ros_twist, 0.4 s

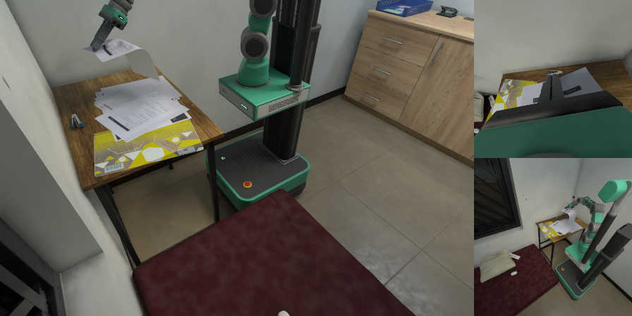R 638 -180 1007, 75 10 -66, 13 -99 -1, 2. Camera 754 916 1354, -41 -61 -68, -83 55 0

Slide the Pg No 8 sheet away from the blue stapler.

twist: {linear: {x: -0.079, y: -0.222, z: -0.004}, angular: {x: -0.01, y: 0.09, z: -0.27}}
gripper: {position: 0.000}
